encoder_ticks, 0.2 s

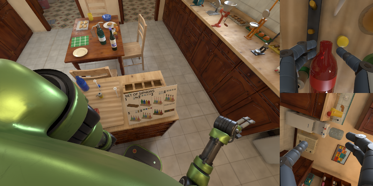R joints 9 -6 121 -34 -92 20, 514 -436 300, 64 -73 -24, 42 7 90, 80, tips 0 -49 146, 12 48 147, -12 48 147. L joints 85 -3 96 22 -60 128, 137 652 68, -14 10 -99, 75 66 -3, 41, tips 0 30 146, 12 -28 147, -12 -28 147. Torso joints 793. Base. Camera 94 32 934, 47 24 -85, 45 -89 0
2146,1976,3428,1659,997,2270,80,0,-49,146,12,48,147,-12,48,147,3012,2014,3144,2302,1360,3502,41,0,30,146,12,-28,147,-12,-28,147,793,0,0,2048

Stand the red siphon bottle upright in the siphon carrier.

2146,1976,3428,1659,997,2270,80,0,-48,146,12,49,147,-12,49,147,3012,2016,3108,2309,1392,3487,41,0,29,146,12,-28,147,-12,-29,147,793,0,0,2048
